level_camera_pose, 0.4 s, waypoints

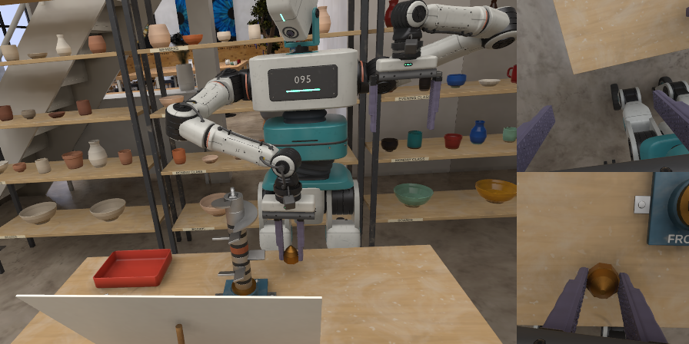R 43 532 775, 0 100 0, -98 0 18, 39. L 348 230 865, 0 100 0, -99 0 14, 128. Base. Camera 587, -3 35 94, 100 8 0
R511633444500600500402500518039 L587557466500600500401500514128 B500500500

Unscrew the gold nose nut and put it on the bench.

R511642444500600500402500518030
